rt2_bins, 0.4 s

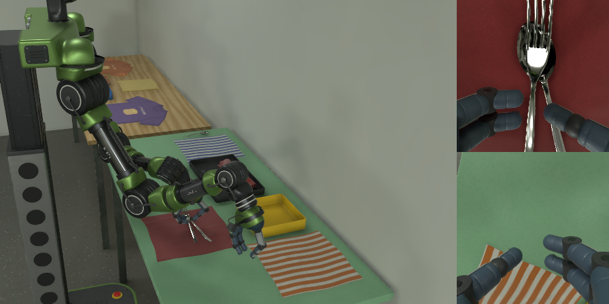R 488 -631 144, -1 0 -100, -53 85 0, 22, tips 0 -20 145, 12 19 147, -12 19 147. L 404 -269 33, 0 8 -100, 100 -3 0, 18, tips 0 19 130, 12 -17 131, -12 -17 131. Base. Camera 43 -1715 1014, 30 86 -43, 95 -31 3

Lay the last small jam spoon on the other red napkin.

0 128 128 128 128 128 128 211 128 128 128 128 128 128 128 128 128 134 152 143 122 128 141 217 128 128 128 128 128 128 128 128 128 128 128 128
